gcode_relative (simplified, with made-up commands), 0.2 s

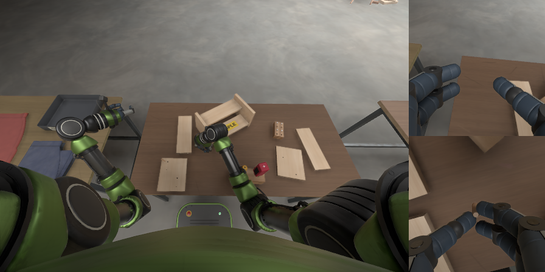R 457 0 130, 5 -7 -100, -18 -98 6, 0, tips 0 -9 146, 12 8 147, -12 5 146. L 552 370 379, 86 0 -51, 0 -100 0, 35, tips 0 27 146, 12 -26 147, -12 -26 147. Base. Head 0 60. Camera 99 1 909, 50 0 -87, 0 -100 0

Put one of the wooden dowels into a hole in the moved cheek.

T1 G91 G1 X-8.5 Y43.4 Z-12.3 A0.2 B-0.1 C4.3 S0.6
